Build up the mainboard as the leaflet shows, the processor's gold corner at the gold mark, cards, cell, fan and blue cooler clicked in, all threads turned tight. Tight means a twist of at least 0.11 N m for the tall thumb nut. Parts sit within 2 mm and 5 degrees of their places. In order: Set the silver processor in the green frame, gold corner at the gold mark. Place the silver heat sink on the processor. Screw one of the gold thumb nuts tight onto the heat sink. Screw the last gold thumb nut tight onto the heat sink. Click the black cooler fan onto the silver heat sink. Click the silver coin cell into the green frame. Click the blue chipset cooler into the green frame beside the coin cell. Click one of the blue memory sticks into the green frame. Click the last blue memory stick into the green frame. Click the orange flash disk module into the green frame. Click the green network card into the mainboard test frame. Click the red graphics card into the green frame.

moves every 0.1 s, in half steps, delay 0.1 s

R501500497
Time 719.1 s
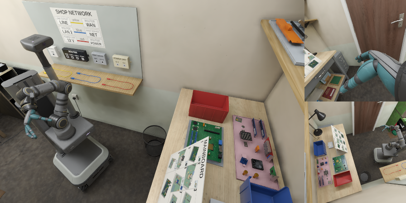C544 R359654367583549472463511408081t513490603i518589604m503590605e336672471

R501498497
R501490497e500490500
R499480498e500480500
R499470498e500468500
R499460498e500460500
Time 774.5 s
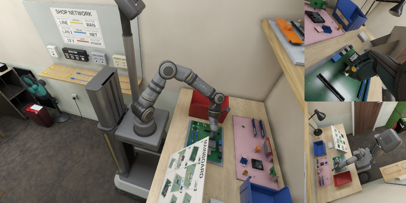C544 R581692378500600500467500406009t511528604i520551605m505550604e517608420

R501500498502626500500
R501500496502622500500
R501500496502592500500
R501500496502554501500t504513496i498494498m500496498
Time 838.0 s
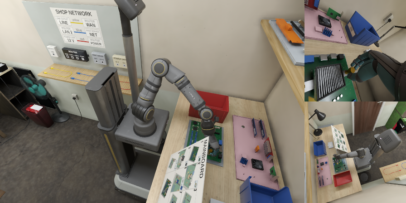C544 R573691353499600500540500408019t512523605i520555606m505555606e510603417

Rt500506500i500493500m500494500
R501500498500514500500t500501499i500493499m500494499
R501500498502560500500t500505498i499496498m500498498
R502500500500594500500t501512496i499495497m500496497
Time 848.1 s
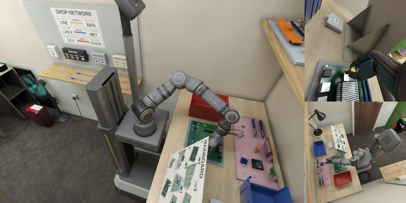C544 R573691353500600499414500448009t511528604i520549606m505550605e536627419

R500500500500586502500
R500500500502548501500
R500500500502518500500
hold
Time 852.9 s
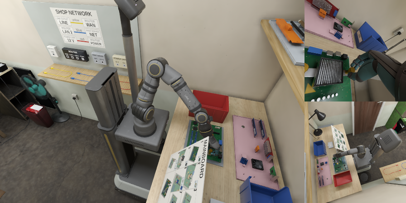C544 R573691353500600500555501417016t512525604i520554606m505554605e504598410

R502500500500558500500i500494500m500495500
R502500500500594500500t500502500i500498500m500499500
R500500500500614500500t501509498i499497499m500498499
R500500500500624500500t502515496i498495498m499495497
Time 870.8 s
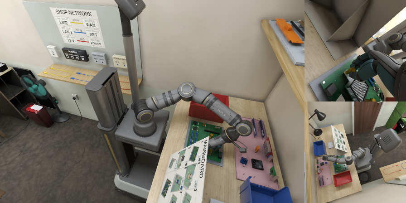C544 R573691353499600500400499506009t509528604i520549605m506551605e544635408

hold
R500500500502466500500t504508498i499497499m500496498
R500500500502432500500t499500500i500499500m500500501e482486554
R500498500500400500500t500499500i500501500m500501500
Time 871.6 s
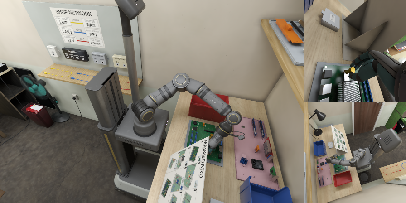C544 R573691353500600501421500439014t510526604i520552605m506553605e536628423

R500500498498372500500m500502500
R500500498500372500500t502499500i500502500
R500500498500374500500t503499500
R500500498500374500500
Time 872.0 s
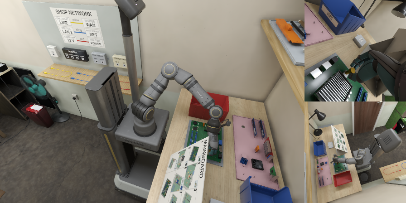C544 R573691353500600500490500400018t510524604i520554605m506556606e520614428

R500500498500382498500i500501500
R500500500500414498500
R502498500498452500500
R504500501490478511500
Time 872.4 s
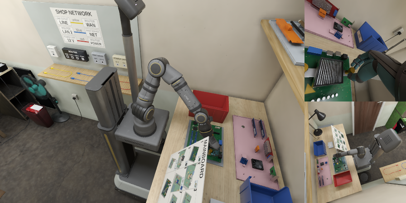C544 R573691353500600500559500420020t512523604i520555605m506556606e505599411

R504504501480488521500
R506504501474490527500
R507502502472490529500
R505500505472490529500
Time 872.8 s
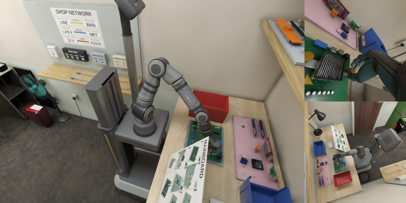C544 R573692353490599490569500427020t512523604i520555605m506556606e507600414

R503502505472492529500
R503502503472490527500
R503504503473492525500
R502502501481494517500
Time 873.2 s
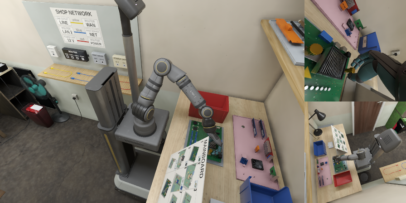C544 R574692354473592471573500432020t512523604i520555605m506556606e513607424

hold
hold
R500498498500500500500t501502500i500498500m500496499
Rt501504500i500496500m500494499
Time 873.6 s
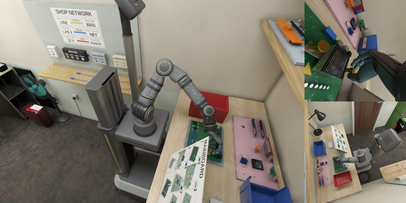C544 R574692354467587463575500434020t512523604i520555605m506556606e515610428

Ri500496500m500495500
R501500498t500501500i500496500m500496500
Rt500498500i500495500m500501500
Ri500495500
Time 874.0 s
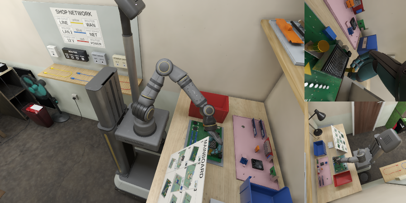C544 R574692354467587463575500434014t513525604i520551605m506551606e515610428

Rt500501500i500498500m500499500
Rt501510497i499496498m499494498
Rt502516495i498494497m499491497
Rt501514496m499494497
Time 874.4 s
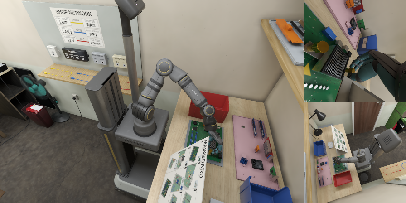C544 R574692354467587463575500434012t513525604i520549605m506550605e515610428

R500500498500502500500t501515495i498493497m500493497
R500500498500516500500t501517494i498492497m500492496
R501500496500532500500
R501500496500542500500i499492497
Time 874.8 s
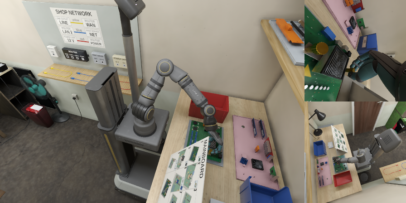C544 R574692354466587464573500432010t513526604i519548605m505549605e516611429

R501500496500544500500
R501500496500544500500
R501500494500546500500t504518494m499491496
R501498494500546500500t505521492i498492497m499489495
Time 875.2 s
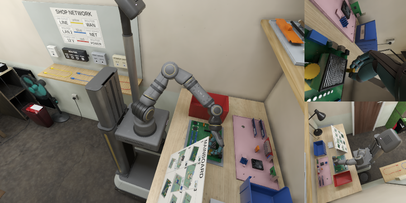C544 R574692354457587475549500413010t510526604i520547604m506550605e522616429

R499498494500546500500t506524491i498491497m499488495
R499498494500544500500t507525489i498491496m499488494
R499500494500544502500
R499500494500546502500m498487494
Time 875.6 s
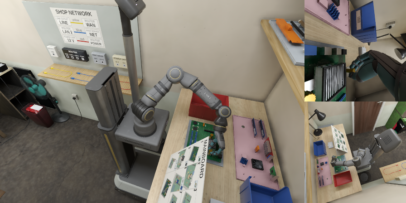C544 R574692353452587489522499402009t509527604i520546604m506550605e529621427

R499498494500546500500
R497498495500546500500
R497498495502544500500t510524490
R497498495502546500500
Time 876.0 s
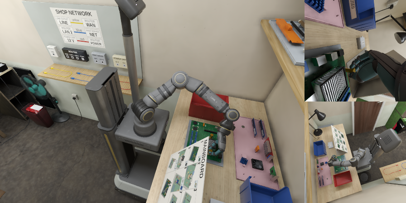C544 R574692353450587501496499400008t508527603i520546604m503550605e535627423

R497498495500546500500
R497498495500546500500
R497498497500542500500
R497498497500530500500
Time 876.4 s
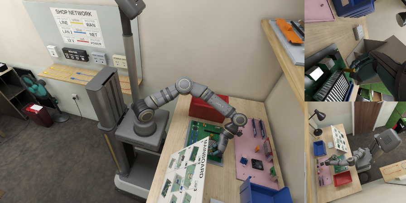C544 R574692353454587517464500407008t508527604i520545603m503549605e541632416

Rt510526489i498492498m501485493
hold
hold
Ri497492497m503484492
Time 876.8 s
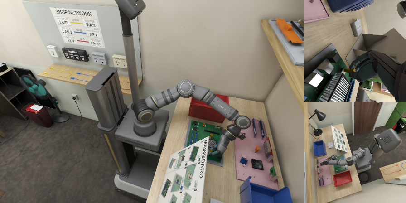C544 R575692353455587522456499410006t510528604i520544604m501550605e543634412

Rt507520492i498494497m503487493
Rt502507498i499498499m502496498
Rt500499500i501500500m501501500
Rt500499500i500501500m499501500
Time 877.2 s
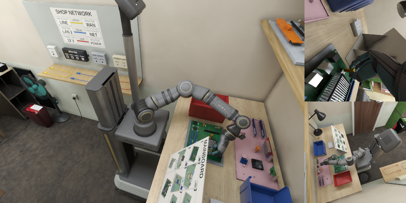C544 R574692353456587522456499410008t510527604i521545604m502550606e543634412

Rt500499500i500502500m499502500
Rt500498499i500503500m500502499
Rt501496500i501508501m500505500
Rt502497500i499510501m502504500
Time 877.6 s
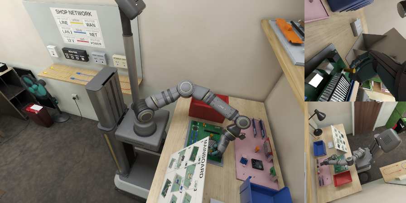C544 R574692353455587522455499411012t510525604i521547604m501552605e543634412

R498500500502496500500t502499501i499510501m503502500
R500500502502482500500i499504501m503500500
R501500504500468500500m502500500
R501498504500458500500t501500500
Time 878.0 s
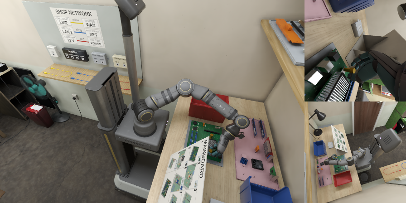C544 R574692353454587520461500408021t512523604i520557605m504556605e542633413

R500498502500456500500i500499500m501500500
R500498502500456500500t501500500e473480540
R500500502500456500500
R500500502500456500500
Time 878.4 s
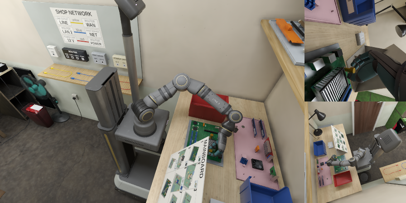C544 R574692353450587506488500401020t512523604i520556605m505556605e538629420

R499498502500456500500
R499500502500456500500
R499500502500454500500
R500500502500454500500
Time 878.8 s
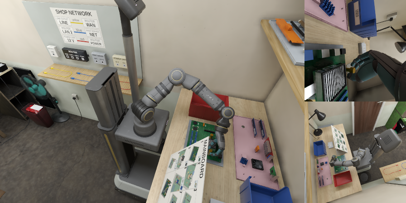C544 R574692354451587492517500401020t513523604i520556605m505556605e531624426

R499498502500456500500
R499498502500456500500
R499500502500456500500
R499500502500456500500
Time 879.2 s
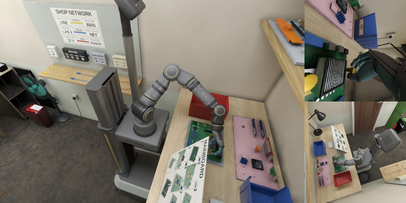C544 R574692354455587478545500411020t513523604i520556605m505556605e525618428

R498500500500456500500
R498500500500456500500
R496500501500456500500
R496500501500456500500
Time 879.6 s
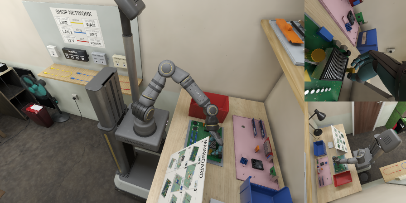C544 R574692354463586466568500427020t513523604i520556605m505556605e518613429

R498498500500460500500
R498500499500472500500
hold
R500500498
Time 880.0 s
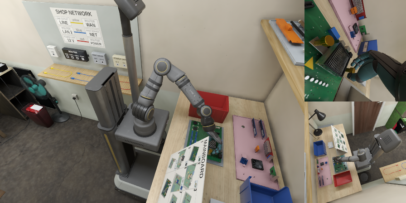C544 R574692354472586458583500444020t513523604i520556605m505556605e512608427

Rt500503500i500496500m500497500
Rt500505500i500494500m500495500
Ri500494500m500495500
Ri500494500m500494500
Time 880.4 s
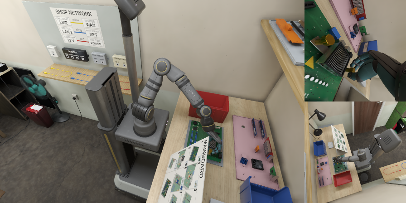C544 R574692354472586458583500445014t513526605i521552606m505552606e512608427

Rt500501499i499498499m500499499
Rt501511496i498495497m500495497
Rt502522492i498491496m499491495
Rt503527489i498487495m499488494
R501498498500502500500t503525489
R503498497500516500500m500488494
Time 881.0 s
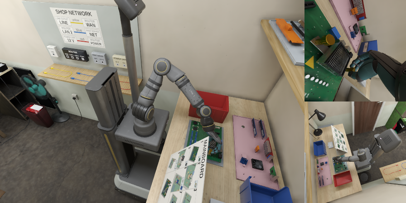C544 R573692354472586458583500444009t513528604i521549605m504550605e512608427

R503498497500532500500
R503500495500542500500
R503500495500544500500t502522491i497490496m500489495
R503500495500544500500t502517493i497493497m500492496
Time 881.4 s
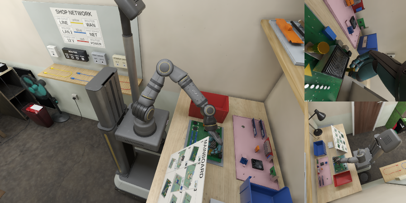C544 R574692354464586465571500429009t512528604i521548605m505550605e515611429

R503498495500546500500
R501498496500546500500t505518493i498494498
R501498496500546500500t506520493i498494498m499490496
R499498494500544500500t507522491i498493497m498489495
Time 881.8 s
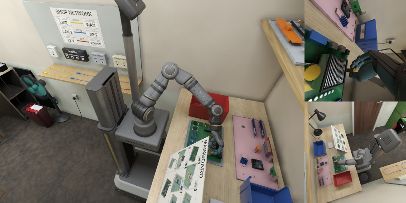C544 R574692354456587476547500412009t509527604i520547604m506551605e522616429

R498498492500544500500t507524490i498492497m498487494
R496498493500544500500t507525489i498491497m498486493
R496498493500546500500t508526489m499485493
R496498493500546500500
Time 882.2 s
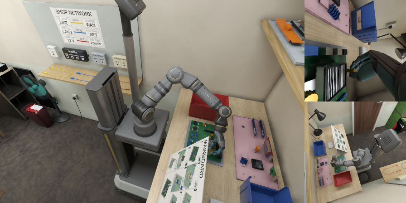C544 R575692354451587489521500402008t509529604i519546604m504552605e529622427

R494498493500544500500
R492498494500530500500
Rm500483492
hold
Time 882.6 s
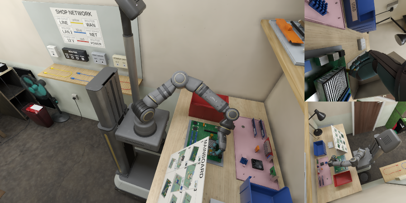C544 R575692354451587501498500400004t514531604i519544604m504552605e535627423

R489498498500502502500t501520490m501482491
Rt500519491i499492496
hold
hold
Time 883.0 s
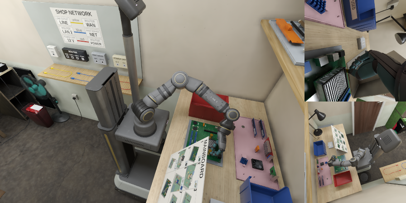C544 R575692353450587502497500400001t516534603i519543603m509551605e535627422

Rt498515494i498494498m495485494
Rt499505498i499498499m498495498
Rt500499500i500501500m501500500
Rt501499500i501502500m503501499
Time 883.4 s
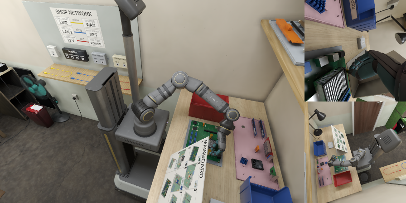C544 R574692353450587502497500400002t516532603i519542603m507552606e535627423

Rt500499500i500503500m501502499
Rt500498500i500503500m501502499
Rt499494500i500508501m500504500
Rt497492500i501510501m498503500
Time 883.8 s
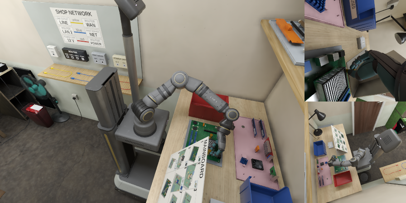C544 R574692354450587502497500400006t517531603i519545603m509554605e535627423

Rt497493501i501508501m497501500
Rt497496501m497499500
R500496498i500502501m498499500
R500482498
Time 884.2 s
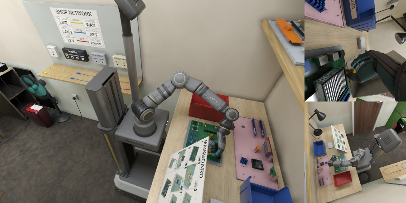C544 R574692353450587501497500400020t513523604i520555604m507556605e535627423

R500462498500494498500t500497500i500504500m499503500
R504436499501482496500t500491500i500509500m500509500
R512420497500468492500t500486500i500514500m500514500
R535410491502458489500t500483500i500516500m500516500
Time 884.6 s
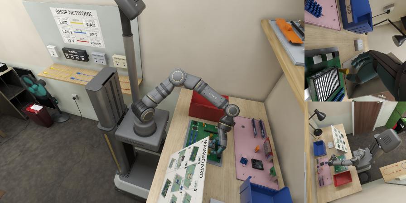C544 R575684353452587498504500400032t513517604i520562605m506562605e532623423

R563412487502456489500t500487500i500513500m500512500
R590430480502456491500i500507500
R607454476502456491500
R617476474504454491500
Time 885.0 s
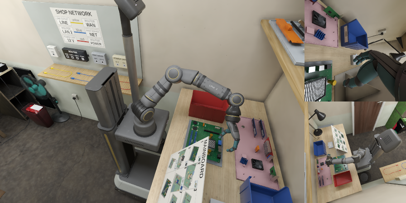C544 R587669351459590487532500405061t513503604i520576605m506576605e527616420

R621490473505454488500
R620504471505456488500
R620516471506456490500
R617534472508456490500
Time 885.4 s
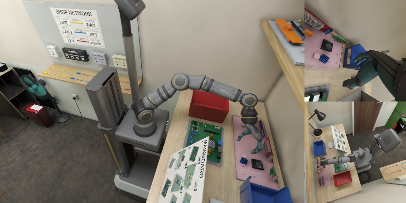C544 R610668346470593479557500418062t513502604i520576605m506576605e535620410

R609550474508454492500
R589572478508454492500
R568588483510454491500
R543594490510456491500
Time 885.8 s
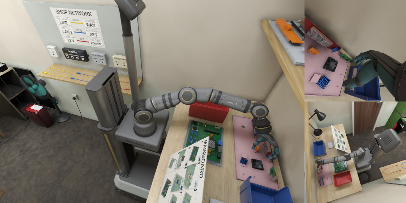C544 R629677341480595476578501438062t513502604i520576605m506576605e543631397

R525590492510456491500
R509580496511456493500
R501566498511458495500
R500548498507470496500
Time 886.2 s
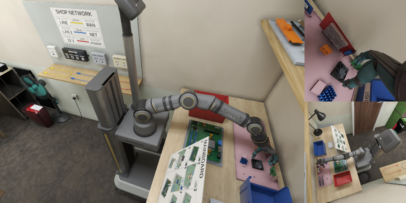C544 R634693340491597478593500462062t513502604i520576605m506576605e543633391

R500532498503484497500
R500518500502494500500
R498508500
hold
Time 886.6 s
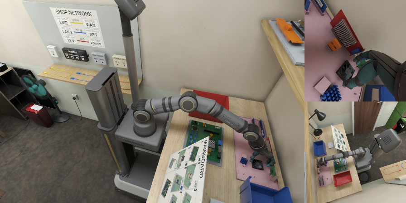C544 R634699340494598480596500472062t513502604i520576605m506576605e542633387

hold
hold
R500506500500502500500
R498514500500504500500
R498518500
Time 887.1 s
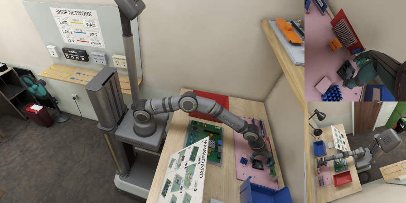C544 R634699340494598480596500472062t513502604i520576605m506576605e542633387

R498516500
R500512500
R500510500
hold
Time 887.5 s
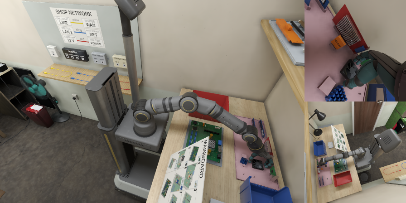C544 R634703341494598480596500471062t513502604i520576605m506576605e543634387

hold
hold
Rt500506500i500495500m500495500
hold
Rt500506500i500495500m500495500
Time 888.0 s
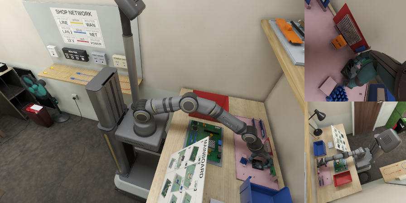C544 R634703341494598480596500471057t513505604i520574605m506574605e543635387

Rt500505500i500495500m500495500
Rt500505500i500495500m500495500
Rt499500500i500495500m500495500
Rt500505500i500498500m500498500
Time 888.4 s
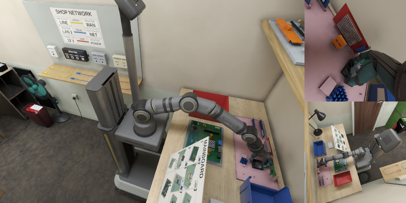C544 R634703341494598480596500471048t513509604i520569605m506569605e543635387

Rt501517498i499494499m499494498
Rt502528495i499490499m499490497
Rt502528494i499487498m499488497
R498490499499500496500t502529493i499485498m500486497e498492511
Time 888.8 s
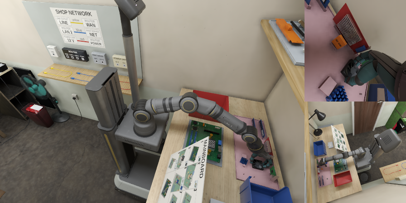C544 R634703341494598480596500471045t513511604i520568605m505568605e543635387

R498474499498502490500e492476516
R492450502493502481500
R485428506489502474500t502528493
R463420515489502470500
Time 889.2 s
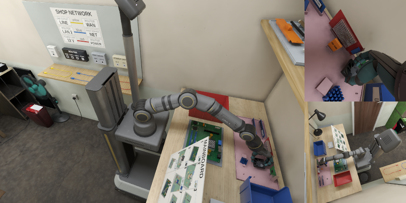C544 R634698341501597478595492470044t513511605i520568605m506568605e542630390

R435422528489502470500
R409436539490502476500
R392456547
R387474550499502496500
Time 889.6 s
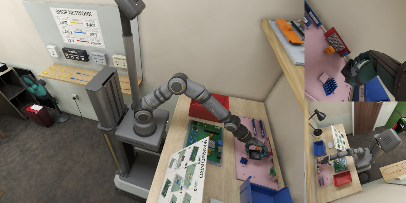C544 R622684346519594471591472470044t513511605i520568605m506568605e529612397

R385484551
R389492550
R399498543
R411502538503502503500
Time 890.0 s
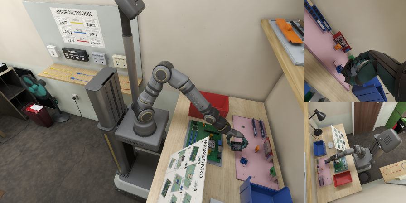C544 R601681356520593470591471470044t513511605i520568605m506568605e511601404

R420506534504502507500
R426506533505502513500
R433508529507502519500
R443508526511502526500
